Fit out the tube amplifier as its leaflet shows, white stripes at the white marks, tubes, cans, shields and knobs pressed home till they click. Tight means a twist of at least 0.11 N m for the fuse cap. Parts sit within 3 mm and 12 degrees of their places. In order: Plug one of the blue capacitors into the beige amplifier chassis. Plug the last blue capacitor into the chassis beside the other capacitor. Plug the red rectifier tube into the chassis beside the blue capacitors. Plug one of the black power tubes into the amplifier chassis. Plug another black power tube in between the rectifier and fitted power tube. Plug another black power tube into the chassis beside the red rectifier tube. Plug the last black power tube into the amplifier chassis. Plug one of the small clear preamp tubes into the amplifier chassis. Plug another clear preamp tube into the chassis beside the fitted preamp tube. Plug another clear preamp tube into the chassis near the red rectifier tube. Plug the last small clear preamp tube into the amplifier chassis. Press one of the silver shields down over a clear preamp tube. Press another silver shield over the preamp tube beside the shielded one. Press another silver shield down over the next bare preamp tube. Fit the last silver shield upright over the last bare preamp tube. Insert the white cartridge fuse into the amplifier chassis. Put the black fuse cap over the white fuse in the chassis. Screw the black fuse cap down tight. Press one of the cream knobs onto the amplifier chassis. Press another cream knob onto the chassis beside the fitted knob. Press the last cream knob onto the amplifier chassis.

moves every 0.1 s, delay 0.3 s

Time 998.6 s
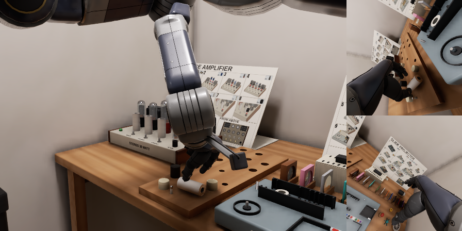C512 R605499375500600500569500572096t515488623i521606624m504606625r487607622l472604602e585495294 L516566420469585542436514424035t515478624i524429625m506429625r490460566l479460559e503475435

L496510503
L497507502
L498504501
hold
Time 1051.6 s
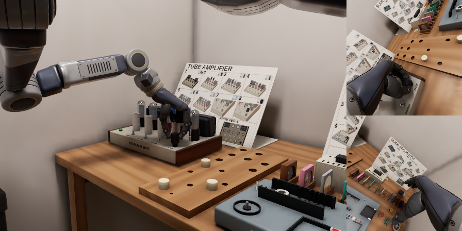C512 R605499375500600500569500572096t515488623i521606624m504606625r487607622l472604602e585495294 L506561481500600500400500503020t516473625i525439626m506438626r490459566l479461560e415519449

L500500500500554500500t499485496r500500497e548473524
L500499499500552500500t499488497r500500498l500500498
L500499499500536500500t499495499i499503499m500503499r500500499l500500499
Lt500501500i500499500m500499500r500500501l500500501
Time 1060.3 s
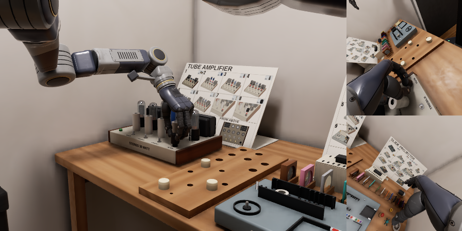C512 R605499375500600500569500573096t515488623i521606624m504606625r487607622l472604602e585495293 L506561481500600500419500559025t515474625i524433625m507435625r491458556l478458551e421514455

L500499498500453499500t500496500i500502500m500503500r499502509l501503508
L500498499500469499500t500494500i500504500m500505500r500502510
L500499500500491499500i500504500r500501508
L499501500500515500500t500499500i500505500
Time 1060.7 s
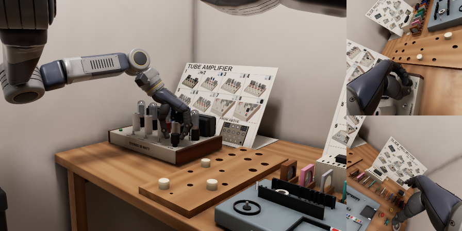C512 R605499375500600500569500572096t515488623i521606624m504606625r487607622l472604602e585495294 L506561480500600500401500485027t515475625i524433625m507433625r490458557l478459552e411523444

L499501500500536501500i500505500m500500499
L499500499500548501500t499495499i500501500m500503499
L499500499500552500500t500490497i499503498m499505498r500500498l500499499
L499500499499553500500t500485496i499505498m499507498r500500497l501500497
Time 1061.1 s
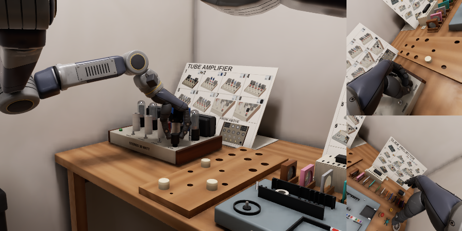C512 R605499375500600500569500572096t515488623i521606624m504606625r487607622l472604602e585495294 L506561481500600500401500484020t516472625i524436626m507437626r490460566l479461559e412521447

L499499499499553500500i499506498
L500499499500553500500r500500497l501500497
L500499499500552500500t500488497e551474518
L500498499500536499500t500495499i499502499m500503499r500500499l500500499
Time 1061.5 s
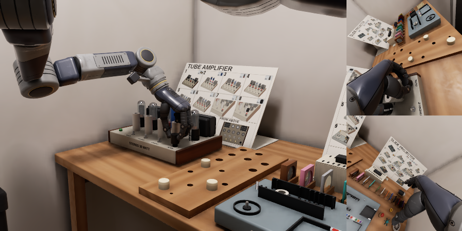C512 R605499375500600500569500572096t515488623i521606624m504606625r487607622l472604602e585495294 L506561481500600500419500559018t516470624i524437625m506438625r490460564l479461557e427513457

Lt500501500i500499500m500499500r500500502l500500501
L499499499501486500500t499502500i500498500m500498500r500500502
L498499499501463501500t499502500i500497500m500496500e465515491
L498500499500451500500t499502500i500497500m500496500l500500501
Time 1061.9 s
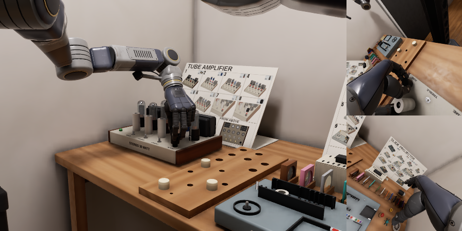C512 R605499375500600500569500573096t515488623i521606624m504606625r487607622l472604602e585495294 L506561481500600499469501595018t517471625i524437625m506438625r490460562l479461555e441506462

L499500499500448500500i500498500e455523478
L499499500500447500500
L499499500501447499500m500499500r500500501l500500501e465518475
L500500499501449499500l500500502
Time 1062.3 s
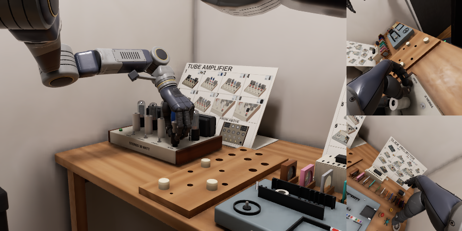C512 R605499375500600500569500572096t515488623i521606624m504606625r487607622l472604602e585495293 L506561481500600500423500564025t515473625i524433625m506434625r490460564l479461557e423514456

L500499498500452500500i500499500r500500502
L500499498500463499500t500493500i500504500m501505500
L500499499500483499500
L499500500500506500500m500505500
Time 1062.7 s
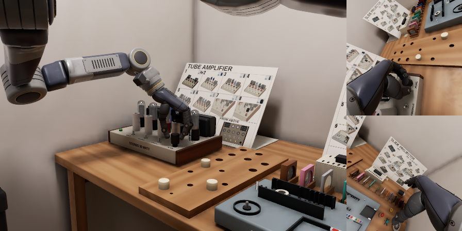C512 R605499375500600500569500572096t515488623i521606624m504606625r487607622l472604602e585495294 L506561481499600500401499490026t515474625i524433625m506433625r490460565l479461558e411521446

L499500500500528500500t500499499i500505500m500500499
L499500500500542500500
L500500500500549500500t499496499i499500500m500502499
L500499500500552500500t499490498i499501499m500505499r500500499
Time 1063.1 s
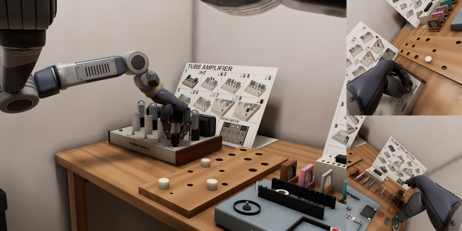C512 R605499375500600500569500572096t515488623i521606624m504606625r487607622l472604602e585495294 L506561480500600500402500478020t516471625i524437625m506436626r490460566l479461559e411521446

L499499500500553500500t500485496i499504498m500507498r500500497l500500498e540477528
L500499500499554500500t500484496i499507498m500507498l501500497
L500499499499554500500t499485496r500500497
L500498499500547499500m499508497r500500497l501499497e548478515
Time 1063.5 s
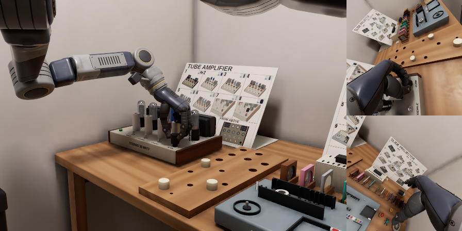C512 R605499375500600500569500572096t515488623i521606624m504606625r487607622l472604602e585495294 L506561481500600500413499550018t517470625i524437625m506436625r490460565l479461559e423513456

L500498498500526499500r500500497
L500498498500508500500r500500497l500500498
Lr500500497l500500498
hold
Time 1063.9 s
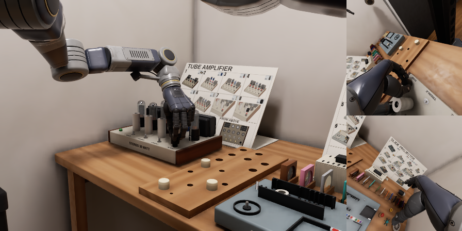C512 R605499375500600500569500573096t515488623i521606624m504606625r487607622l472604602e585495294 L506561481500600500468500595017t517469625i524437625m506437625r490460561l479460555e440505462

Lt499490498i499504499m500505499
L500499499500499500500t500498500i500501500m500501500r500500501l500500501
L500499499500492500500t500501500i500499500m500499500
L500500499500473500500t500502500i500498500m500497500
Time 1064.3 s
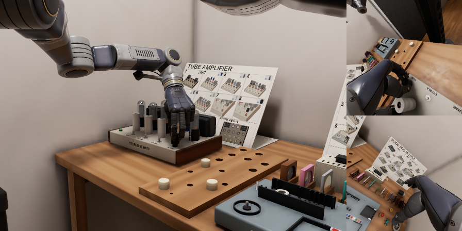C512 R605499375500600500569500572096t515488623i521606624m504606625r487607622l472604602e585495293 L506561481500600500470500595017t517469625i524437625m506437625r490460558l479460553e441505463

L499500499500456500500t500503499i500496499m500496499e459518488
L498500499500450500500t500503500i500495500m500496500
L498499499500448500500t500503500m500498500
L499499499500447499500t499502500i500499500r500500502l500500502e461519476
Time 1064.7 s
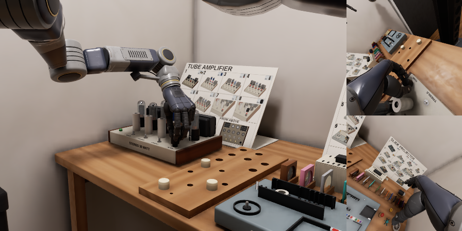C512 R605499375500600500569500572096t515488623i521606624m504606625r487607622l472604602e585495293 L506561481500600500437500577023t517472625i524435625m506434626r491460560l479460554e430509460

L500499499500448499500r500499503l501501502
L500500498500450500500t499500499r500500504l501501503e483524473
L500500499500455500500t499493499i500504500m501505500r499500505l500501504
L500499499500473499500
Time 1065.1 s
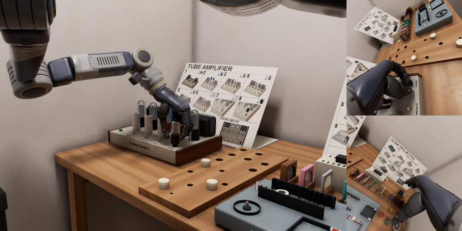C512 R605499375500600500569500572096t515488623i521606624m504606625r487607622l472604602e585495294 L506561481500600500400500508028t516475625i524432625m506432626r491460561l479460555e413518449

L499499499500495500500t499495500i500504500m500506500
L499500500500520501500t500501500i500504500m500506500r500500501
L499501500500540501500i500504500m500501499
L499500500500549500500t499498499i499500500m500502499
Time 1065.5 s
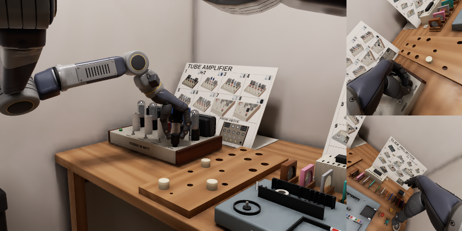C512 R605499375500600500569500572096t515488623i521606624m504606625r487607622l472604602e585495294 L506561480500600500405500468021t515472625i524436625m507436626r490460566l478461559e411524443

L499500499499552500500t500492498i499502499m500503498r500500499
L499500499499553500500t500488497i499504498m500506498r500500497l501499498
L499499498500553499500t501486497i499507498m500507498l501499497
L499499498500553499500r500500497e548475523
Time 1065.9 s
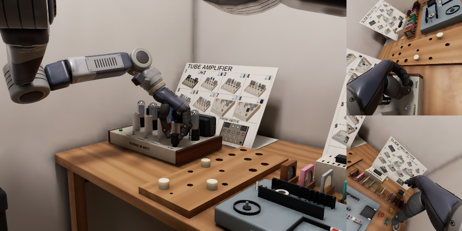C512 R605499375500600500569500572096t515488623i521606624m504606625r487607622l472604602e585495294 L506561481499600500407499536020t515472624i524436625m506438625r490460566l478461559e419517452

L499499499500551500500t501490498i499505499m499505498
L499498499500532500500t500496499i500502500m500502499r500500501l500500501
L499499499500507500500t500501500i500499500m500499500
L498499499500481500500t499502500i500498500m500497500
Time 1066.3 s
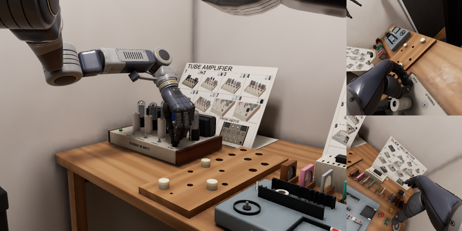C512 R605499375500600500569500572096t515488623i521606624m504606625r487607622l472604602e585495293 L506561481500600500461500592018t515470624i523437625m506439625r490460563l479461557e438507462

L498499499500460500500t500503500i500497500m500496500e462516490
L498500499501450500500i500497500
L499500499500448500500i500499500
L500499500500447500500t500500499e461520475
